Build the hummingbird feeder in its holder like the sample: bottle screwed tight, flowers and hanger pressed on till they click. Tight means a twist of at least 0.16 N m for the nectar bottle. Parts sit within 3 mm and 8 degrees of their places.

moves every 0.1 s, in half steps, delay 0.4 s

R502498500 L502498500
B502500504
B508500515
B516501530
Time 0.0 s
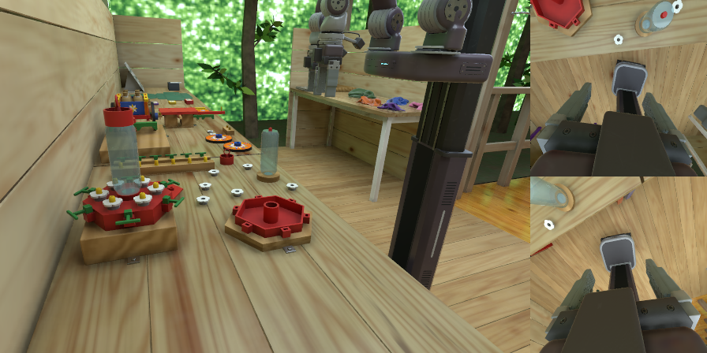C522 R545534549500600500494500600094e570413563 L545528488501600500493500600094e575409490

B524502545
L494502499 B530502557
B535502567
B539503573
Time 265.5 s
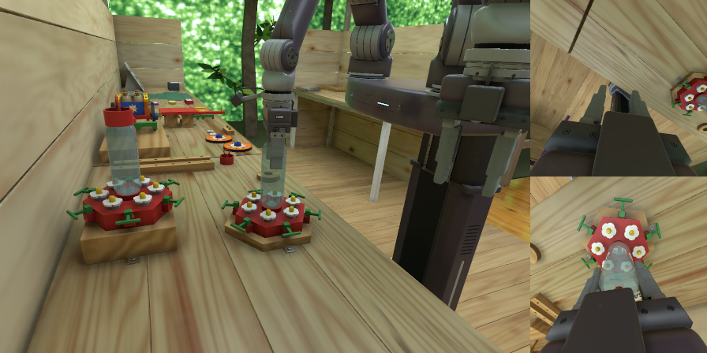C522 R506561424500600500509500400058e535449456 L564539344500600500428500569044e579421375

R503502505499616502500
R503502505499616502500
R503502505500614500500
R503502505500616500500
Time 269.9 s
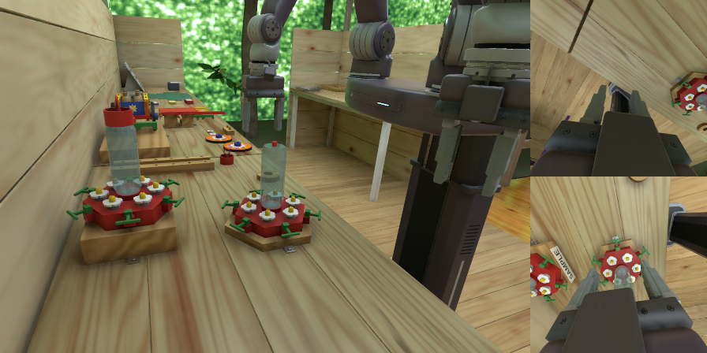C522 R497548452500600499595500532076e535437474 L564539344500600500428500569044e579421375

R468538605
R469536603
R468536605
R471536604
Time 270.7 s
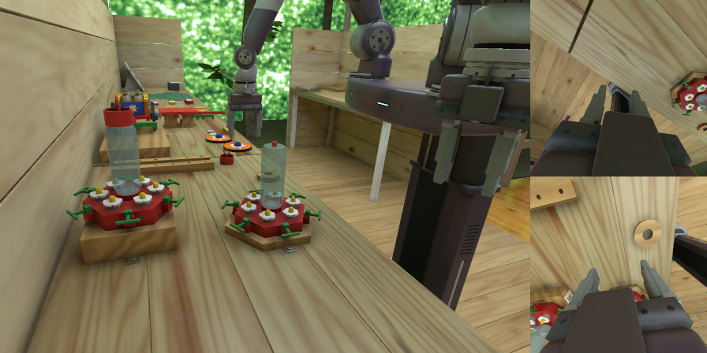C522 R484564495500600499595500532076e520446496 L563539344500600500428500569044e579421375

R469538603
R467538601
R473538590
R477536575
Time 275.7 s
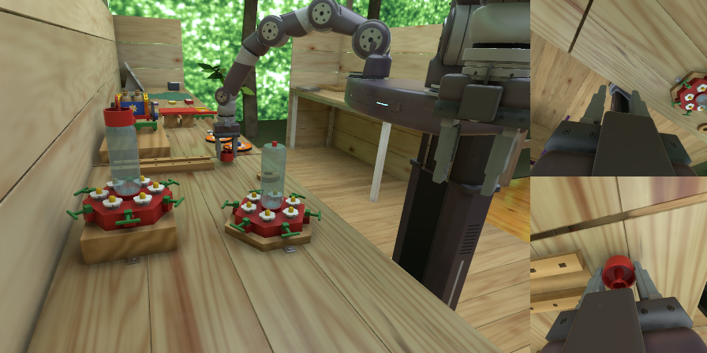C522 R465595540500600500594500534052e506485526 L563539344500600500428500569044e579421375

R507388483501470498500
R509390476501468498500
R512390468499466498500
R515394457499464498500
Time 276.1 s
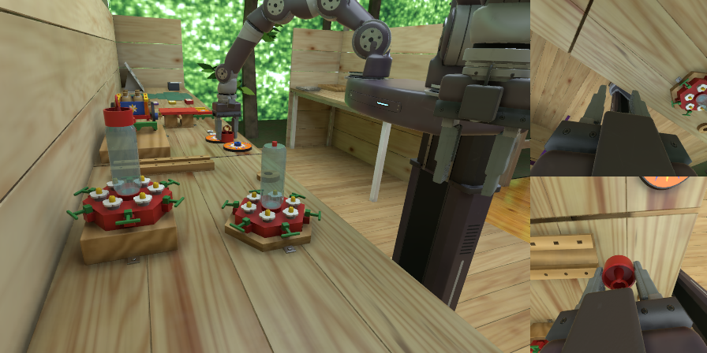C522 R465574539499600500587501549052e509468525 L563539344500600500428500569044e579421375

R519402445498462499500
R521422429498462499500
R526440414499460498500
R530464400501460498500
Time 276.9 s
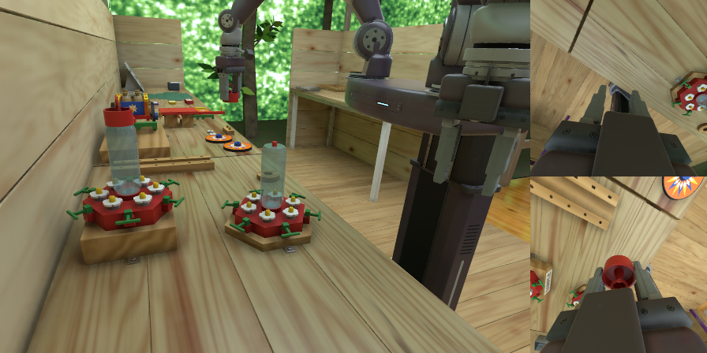C522 R471537518500600500552500585052e524437511 L563539344500600500428500569044e579421375

R534500393498460499500
R535500391498460499500
R535500391498460499500
R533498391498462499500
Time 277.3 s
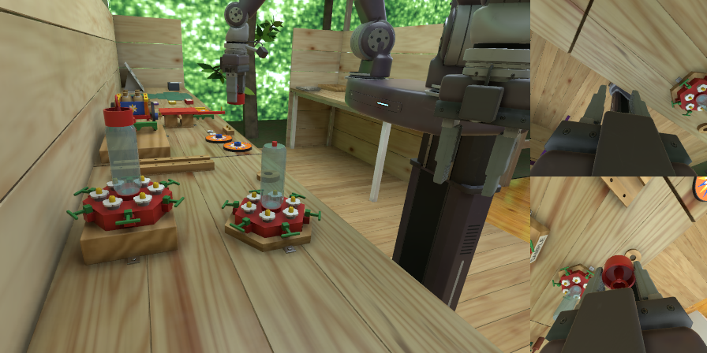C522 R478536495500600501527499596052e529433500 L563539344500600500428500569044e578421375

R533498391496462499500
R533498391496464499500
R533498391498464499500
R532500393498468499500
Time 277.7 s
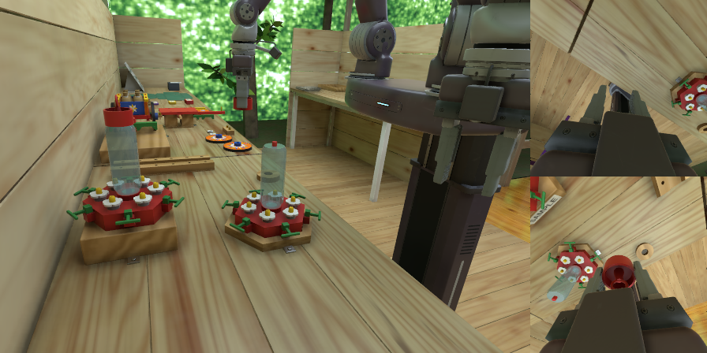C522 R485536473500600501499499600052e533432489 L563539344500600500428500569044e579421375

R532500393498470499500
R532504393498470499500
R533508397498472499500
R530514409498478499500
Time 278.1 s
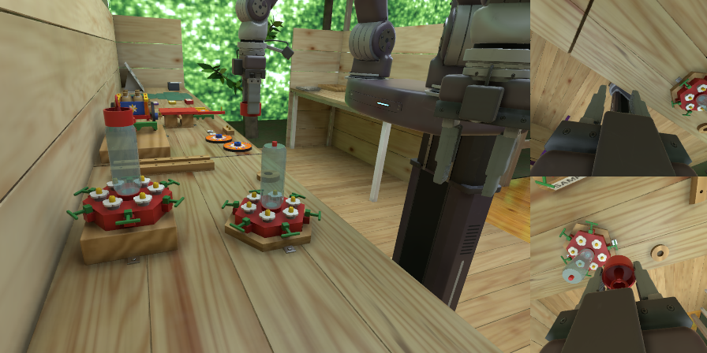C522 R491536450500600501473499596052e535432478 L563539344500600500428500569044e579421375

R523518430498484501500
R515524457498490501500
R508526480
hold
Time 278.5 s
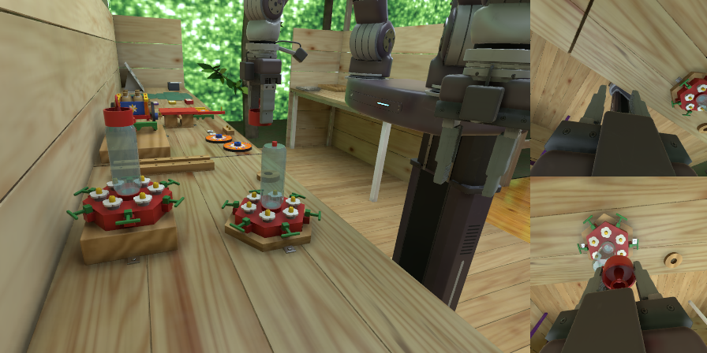C522 R498537428500600501455499589052e537436467 L564539343500600500428500569044e578421375

R501504502
hold
hold
hold
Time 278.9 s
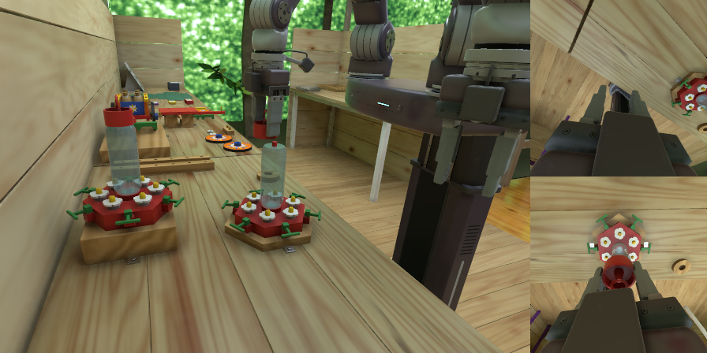C522 R500542420500600500450500586052e537441460 L564539344500600500428500569044e579421375

hold
hold
R501498504
hold
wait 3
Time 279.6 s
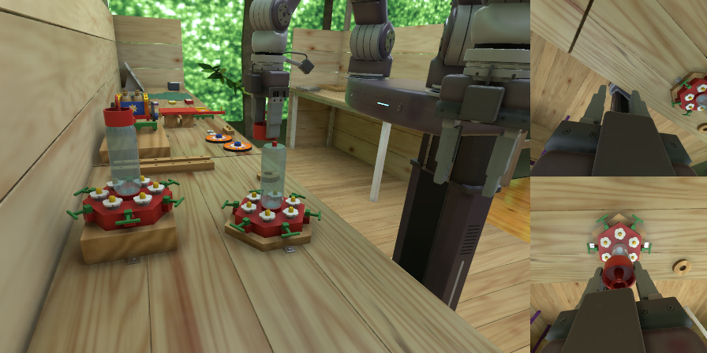C522 R500543420500600500450500586052e537441460 L564539344500600500428500569044e579421375

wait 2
R514500508
R524502516
R530502519
R528502517
R517508512501500498500
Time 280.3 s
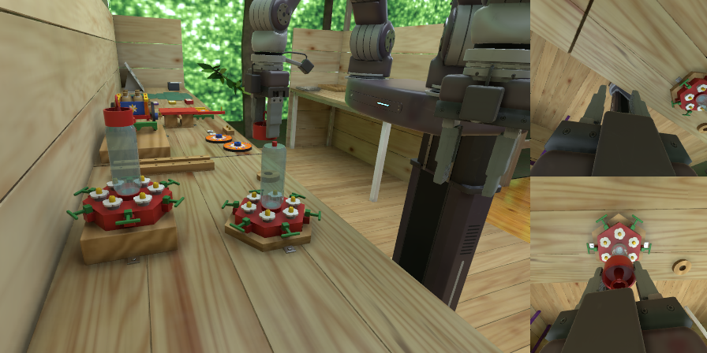C522 R500543420500600500450500586052e537441460 L563539344500600500428500569044e579421375

R507514504
R501518502
R501518502
R501510502
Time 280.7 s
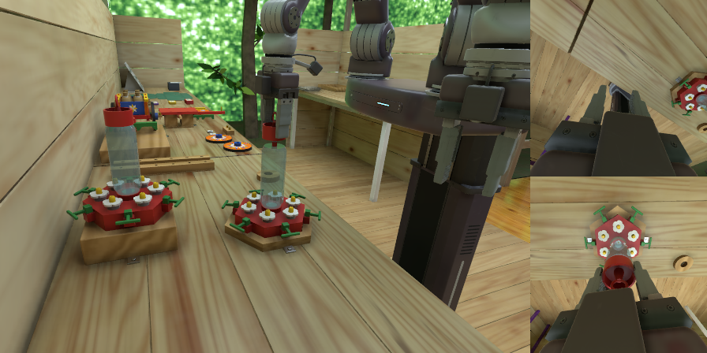C522 R506543424499600500450500586052e540439461 L564539344500600500428500569044e579421375

hold
R501498502
hold
R501500502
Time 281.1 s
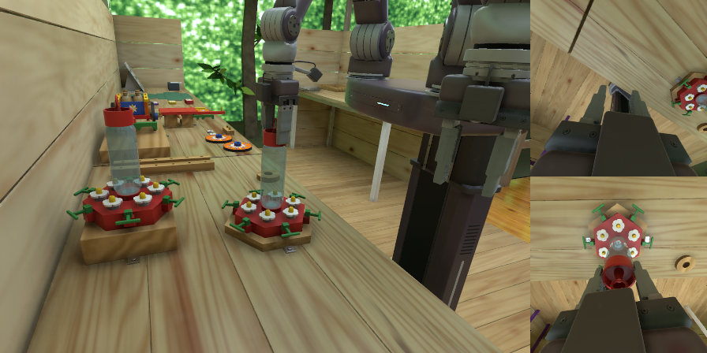C522 R506547424500600500450500586052e539441460 L563539343500600500428500569044e579421375

R501508502
R501518502
R501526502
R501532502
R501532502
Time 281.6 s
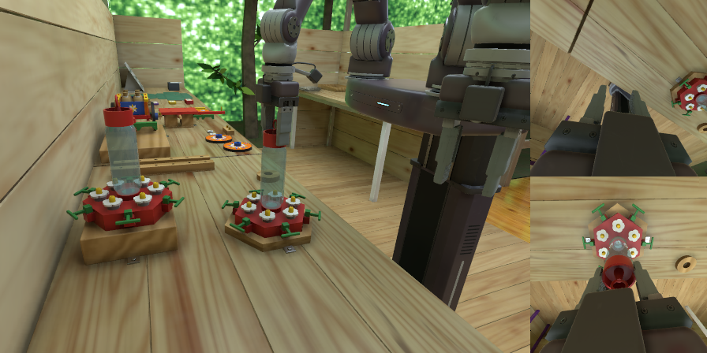C522 R506548424500600500450500586052e539441460 L564539344500600500428500569044e579421375

hold
hold
R501518502
R501504502
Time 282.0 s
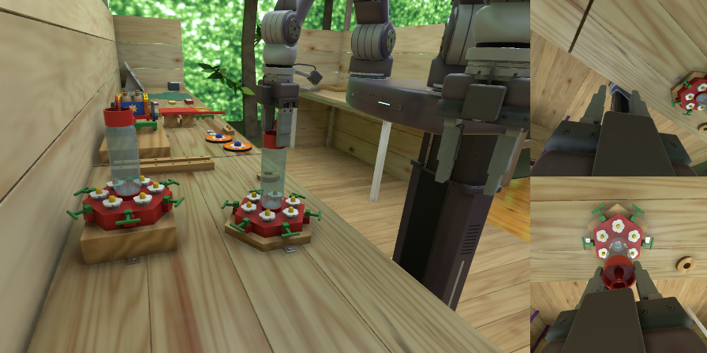C522 R506548424500600500450500586053e538442460 L564539344500600500428500569044e578421375

R501494502
R501488502
hold
hold
R503494503
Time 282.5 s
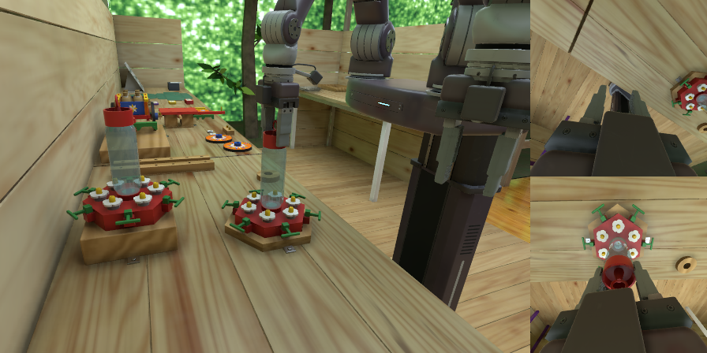C522 R506548424500600500450500586052e538442460 L564539344500600500428500569044e579421375

hold
hold
hold
hold
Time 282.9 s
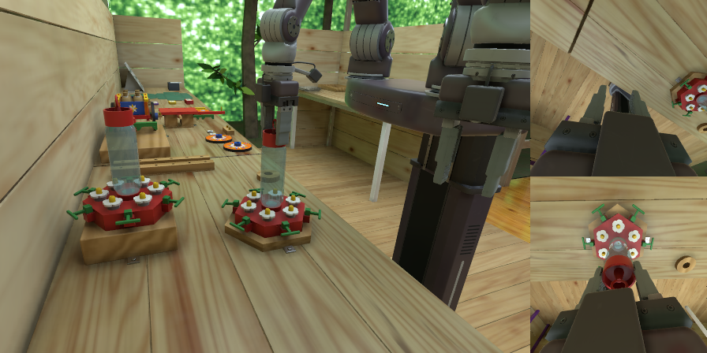C522 R506547424500600500450500586052e539441460 L563539343500600500428500569044e579421375

R503500503
R503506503500500500514
hold
hold
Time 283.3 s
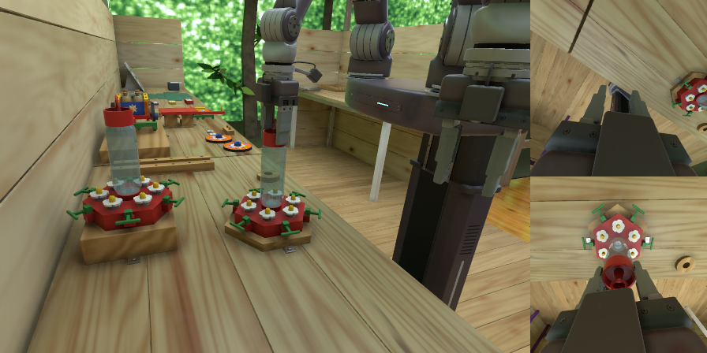C522 R506547424500600500450500586052e539441460 L563539343500600500428500569044e579421375

hold
R501498502
R501490502
R501476502
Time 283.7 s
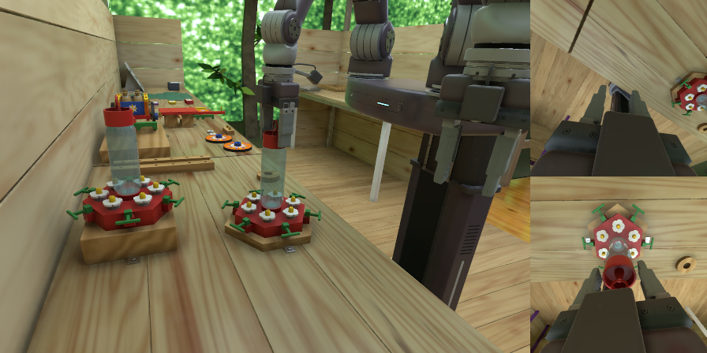C522 R506548424500600500450500586066e539441460 L564539344500600500428500569044e579421375

R501460502
R501450502
R501448502
R503452503
R514462508
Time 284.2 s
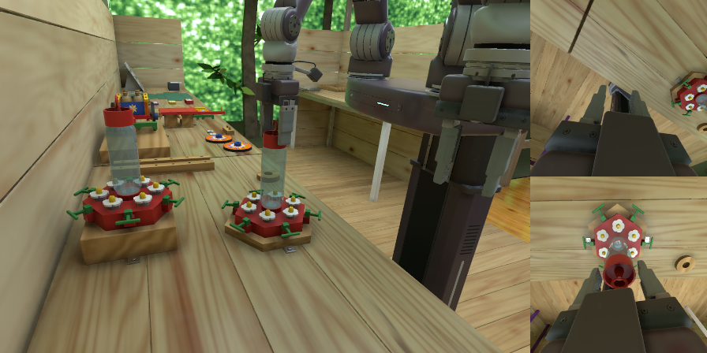C522 R506546424500600500450500586066e539440461 L563539344500600500428500569044e579421375

R526470516500502500514
R548480529500504500500
R567486541500506500500
R572494557500508500500
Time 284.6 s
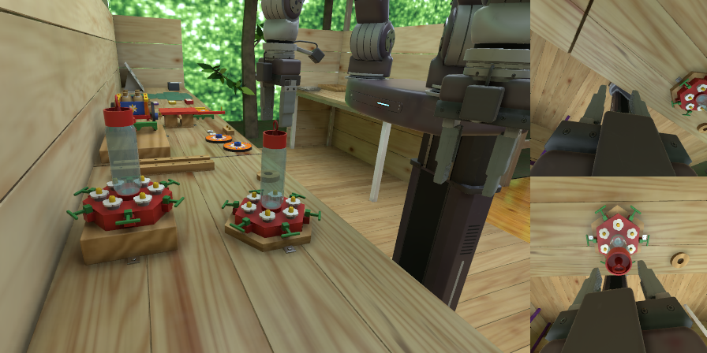C522 R506536424500600500450500586066e542435464 L564539344500600500428500569044e579421375

R567498570501510498500
R551500586501510498500
R535500598501510498500
R521498596501510498500
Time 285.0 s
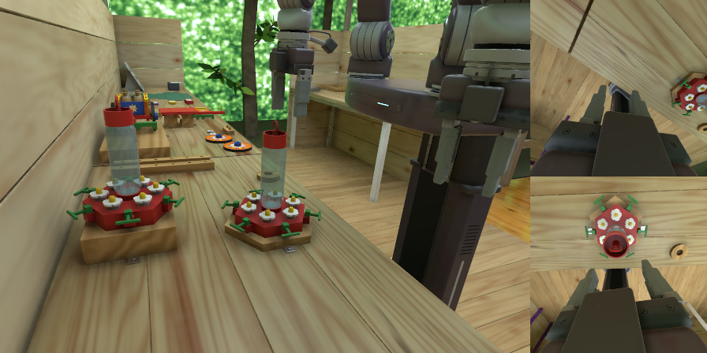C522 R515531429499600500452500588080e549429469 L563539343500600500428500569044e579421375

R512498585501508498500e515480540
R506500564e504480522 Le497496495
R503502545502502501500e499486510
R501502523e497492503 Le503504505
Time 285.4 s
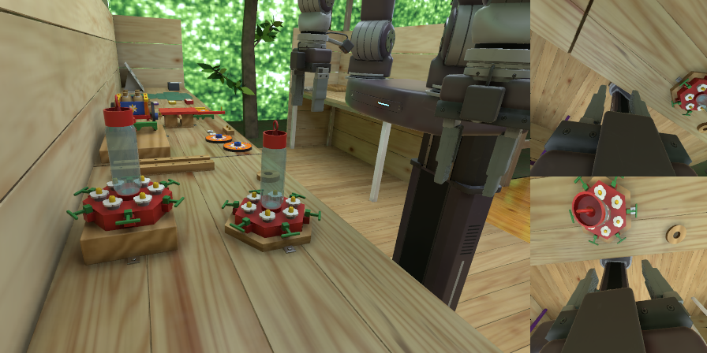C522 R525531445500600499458500591080e557423480 L564539344500600500428500569044e579421375

hold
hold
hold
hold
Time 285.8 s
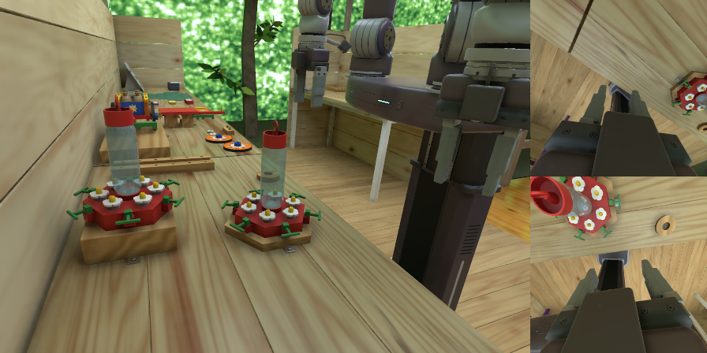C522 R527531459500600499462501592080e559419487 L564539344500600500428500569044e578421374

hold
hold
hold
hold
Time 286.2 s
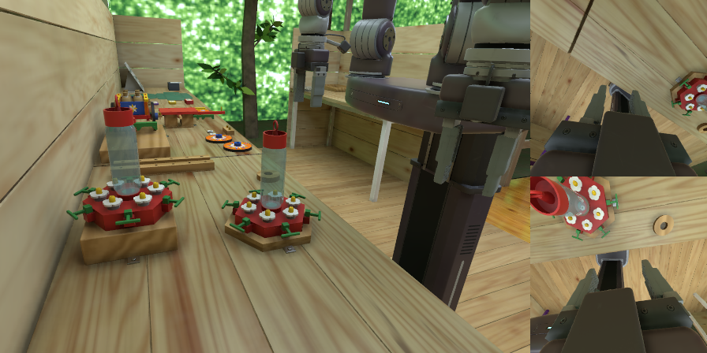C522 R527531460500600500462500592080e559418487 L564539344500600500428500569044e578421375

hold
hold
hold
hold
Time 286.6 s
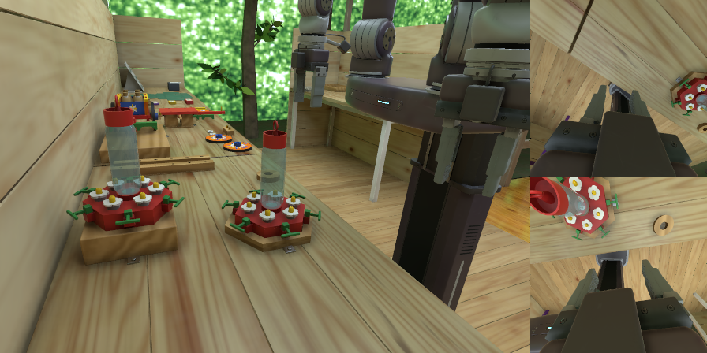C522 R527531460500600500462500592080e559418487 L564539344500600500428500569044e578421375

hold
hold
hold
hold
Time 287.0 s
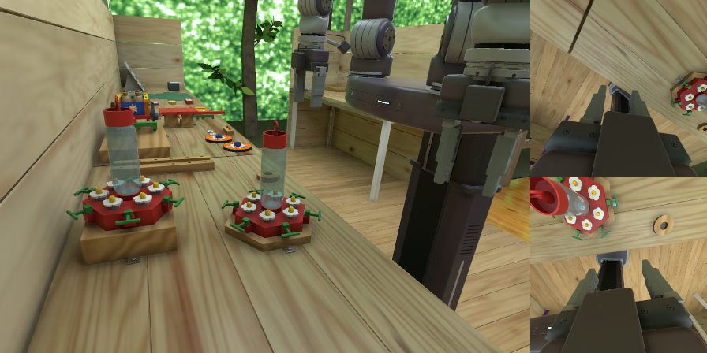C522 R527531460500600500462500592080e559418487 L564539344500600500428500569044e578421375

done
